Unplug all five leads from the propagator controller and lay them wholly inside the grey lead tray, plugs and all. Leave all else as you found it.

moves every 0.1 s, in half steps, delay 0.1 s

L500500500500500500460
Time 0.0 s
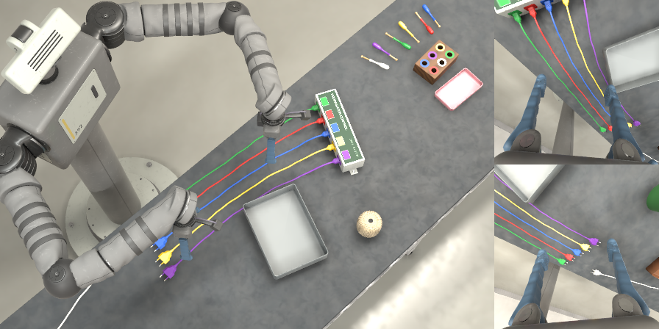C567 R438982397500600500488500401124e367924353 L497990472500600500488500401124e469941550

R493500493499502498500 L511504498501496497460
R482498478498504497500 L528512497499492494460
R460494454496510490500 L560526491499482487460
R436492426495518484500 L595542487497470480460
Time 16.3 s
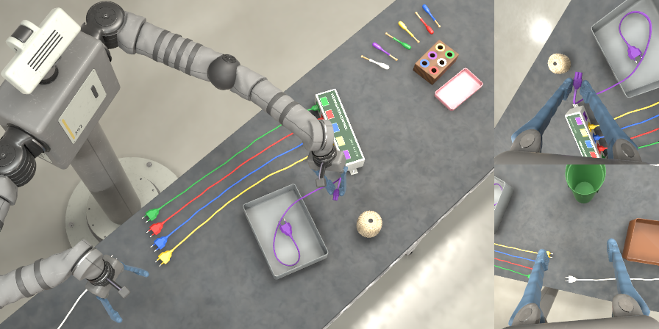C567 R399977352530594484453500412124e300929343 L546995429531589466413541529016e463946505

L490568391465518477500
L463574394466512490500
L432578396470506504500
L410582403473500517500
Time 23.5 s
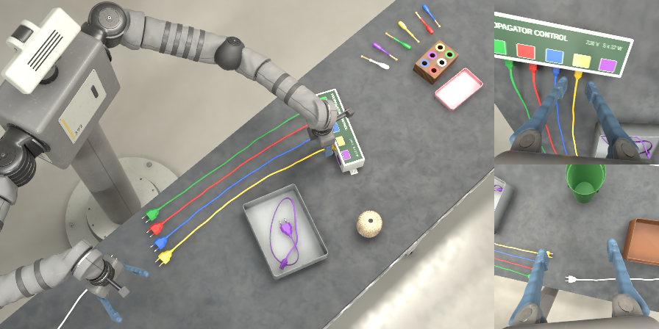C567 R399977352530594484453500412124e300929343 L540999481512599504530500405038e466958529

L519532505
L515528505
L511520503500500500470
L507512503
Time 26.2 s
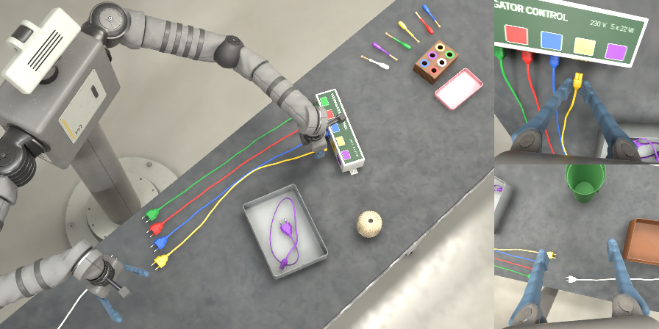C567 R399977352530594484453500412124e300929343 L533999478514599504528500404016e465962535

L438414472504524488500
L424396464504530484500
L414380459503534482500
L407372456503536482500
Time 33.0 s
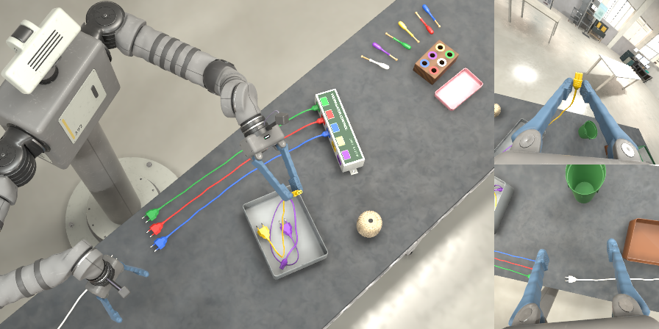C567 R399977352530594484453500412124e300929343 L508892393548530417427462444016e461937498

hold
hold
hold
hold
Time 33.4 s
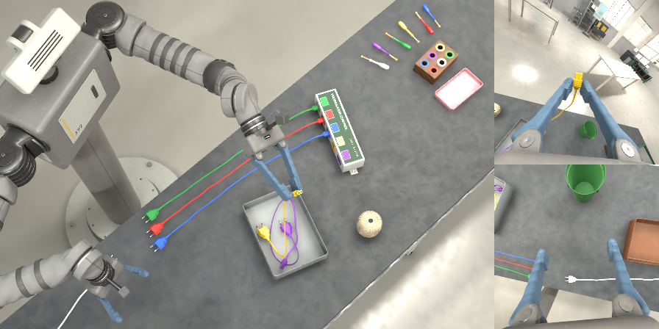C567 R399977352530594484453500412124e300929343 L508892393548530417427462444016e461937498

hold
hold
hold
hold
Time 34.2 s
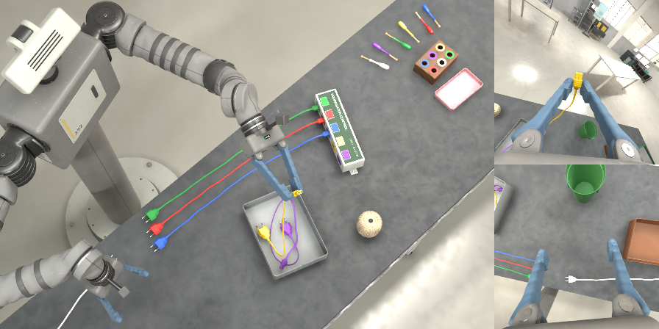C567 R399977352530594484453500412124e300929343 L508892393548530417427462444016e461937498

hold
hold
hold
hold
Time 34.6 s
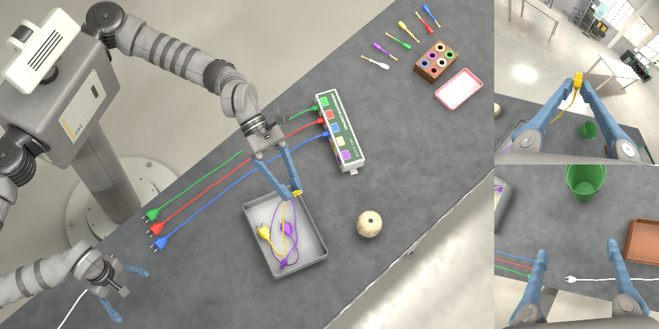C567 R399977352530594484453500412124e300929343 L508892393548530417427462444016e461937498

hold
Le507492512
Le516478530
Le525464548
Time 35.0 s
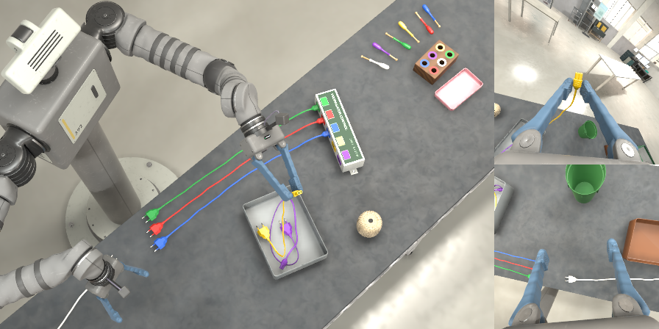C567 R399977352530594484453500412124e300929343 L508892393548529418427462444016e462936499

Le527452559
Le525446560
Le522442559
L502504503502500499500e515452547
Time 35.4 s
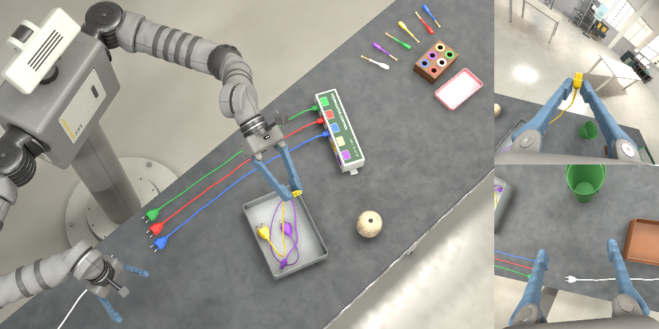C567 R399977352530594484453500412124e300929343 L508892393549529418427462443016e465928508

L506510506503496498500e510470531
L511520510509492495500
L516530514514486492500
L521544520520480490500
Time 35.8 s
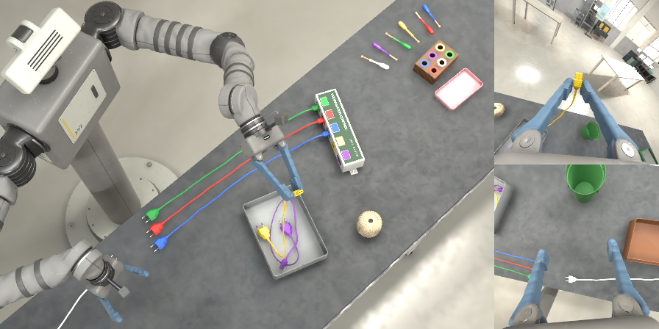C567 R399977352530594484453500412124e300929343 L509894394552531420428466440016e466925512

L528556527528474488500
L534570536534468486500
L533578543537466484500
L530588550541464487500
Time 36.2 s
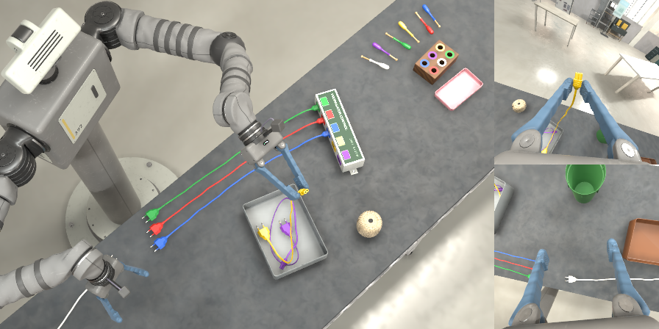C567 R399977352530594484453500412124e300929343 L514904399565538435436481425016e466925512

L527596556542462488500
L522602564544462492500
L516606568546464495500
L505612574544470499500e501520497
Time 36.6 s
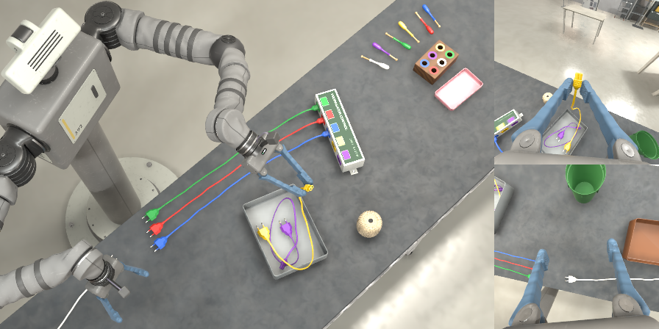C567 R399977352530594484453500412124e300929343 L518920409578546459452503412016e466927510

L494618579541474506500e502528508
L480622582537480510500e507536524
L465626585531488516500
L448630581525492522500
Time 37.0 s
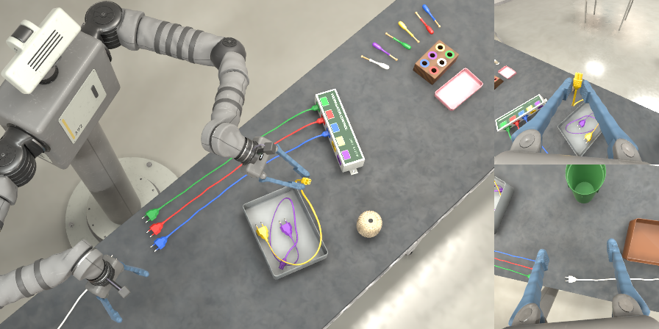C567 R399977352530594484453500412124e300929343 L515938421580556478462520410016e467932513

L435634575518492529500
L421640562511490538500
L410644548503484547500
L398648532494480555500
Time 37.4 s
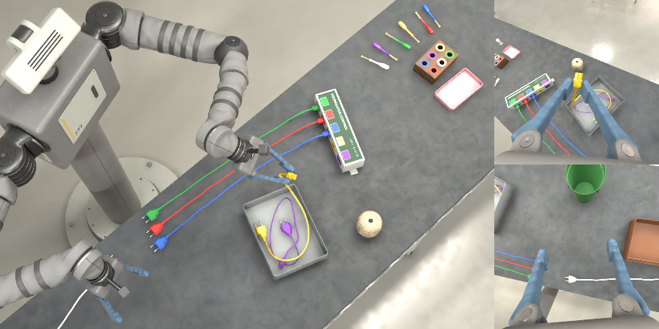C567 R399977352530594484453500412124e300929343 L504959431571569486462520409016e468941519

L389648514486476562500
L384644494484476566500
L384634475484478566500
L387620454486480562500
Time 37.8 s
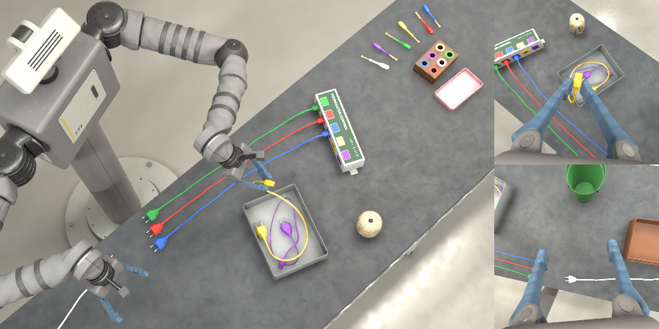C567 R399977352530594484453500412124e300929343 L487982432546588487471501404016e467948520

L396606437490484557500
L411592423495488550500
L432582412498492543500e461546421
L464574410498494534500
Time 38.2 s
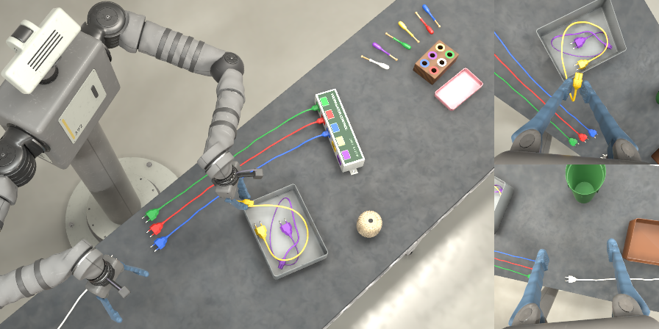C567 R399977352530594484453500412124e300929343 L473998421520597487480491402016e463955511

L498572412497494525500
L538572420493492516500e452544429
L577572430490490506500
L603572439487488498500
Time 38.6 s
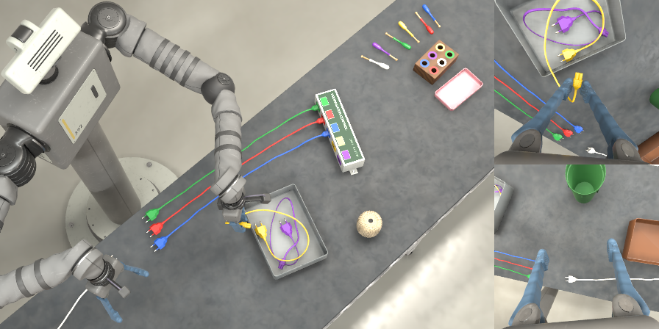C567 R399977352530594484453500412124e300929343 L475999408508599486485487402016e455961498

L620570448487486489500
L623564456486484485500
L620556462487482480500
L611548470487478475500
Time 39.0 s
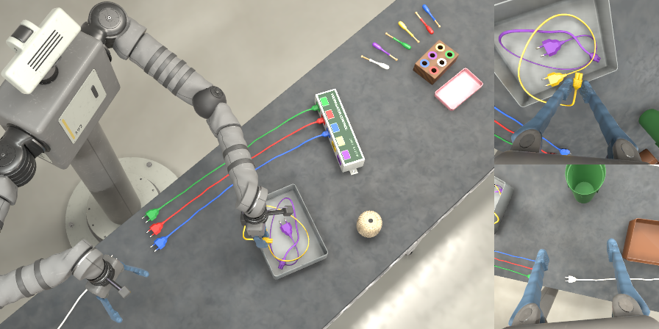C567 R399977352530594484453500412124e300929343 L493999400513597481493482402016e450960489

L599540477488476472500
L584532484488476472500
L570524488487480475500
L553518491489484478500
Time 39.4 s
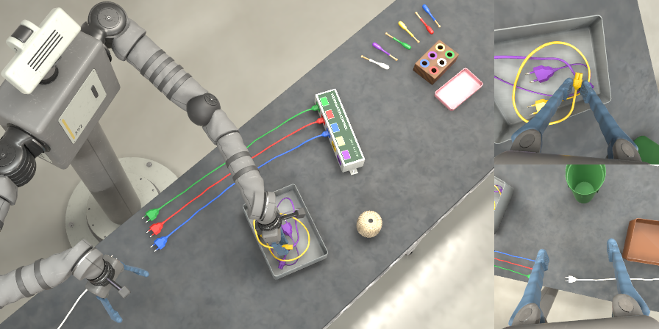C567 R399977352530594484453500412124e300929343 L507999397528593478503476403016e447959484

L539512495491490485500
L524506497494494490500
hold
hold
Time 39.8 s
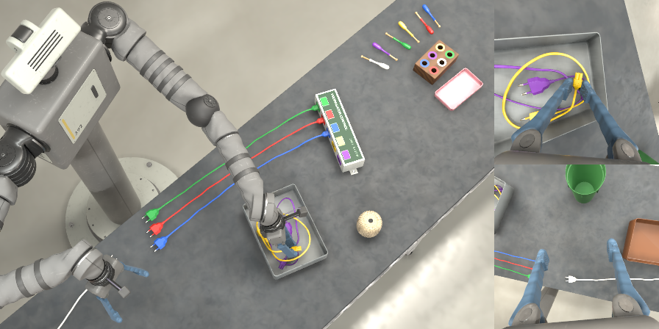C567 R399977352530594484453500412124e300929343 L511999396535590475505472404016e446960484

hold
hold
L500500500500500500522
hold
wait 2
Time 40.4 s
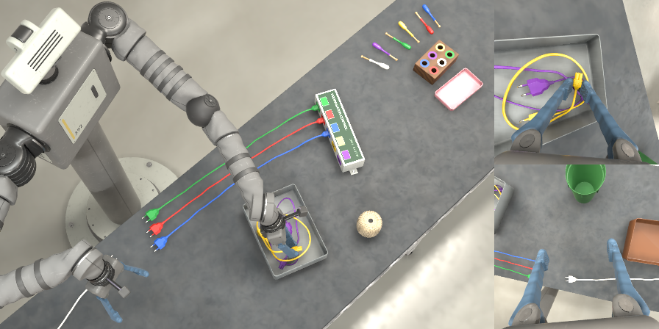C567 R399977352530594484453500412124e300929343 L512999396535590475506472404030e447960484

hold
hold
L500496500
L497480502
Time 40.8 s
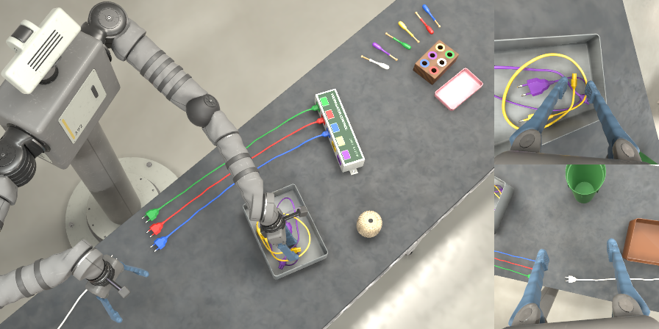C567 R399977352530594484453500412124e300929343 L511999396535590475506472404038e447960484

L493456507
L491418512
L491394524503498501500e541476545
L501392551504496502500
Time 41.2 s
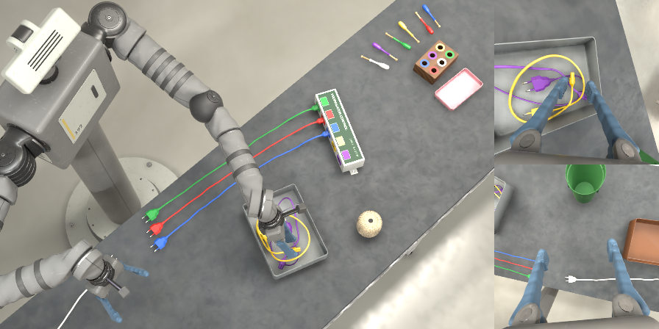C567 R399977352530594484453500412124e300929343 L510999398536590475506471404038e451959489

L513412583507494507500
L526448623509492511500
L536478651511490514500
L540498673514488515500
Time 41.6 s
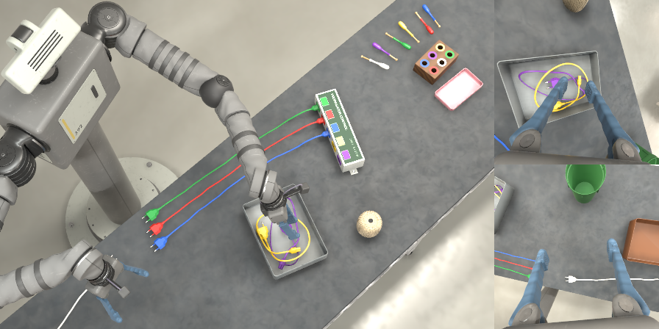C567 R399977352530594484453500412124e300929343 L513999413533592480510475404038e459958502

L542506680515488517500
L542508683515488517500e535502619
L542510683516488518500
L542510683516488518500
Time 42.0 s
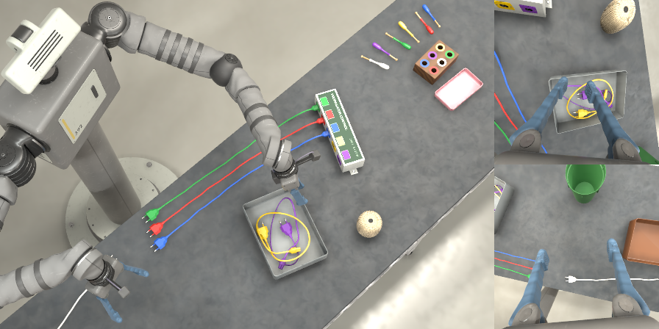C567 R399977352530594484453500412124e300929343 L519999441527596488518483403038e464960522

L542510683516488518500
L542508683515488517500
L542512680515488517500
L541518667514488515500
